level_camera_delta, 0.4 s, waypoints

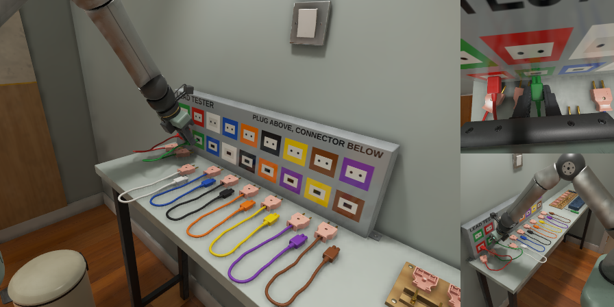R -122 334 838, 37 85 38, 71 0 -70, 20. Camera 403, 2 41 91, 100 -4 0

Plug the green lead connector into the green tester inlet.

R508500508500499500480
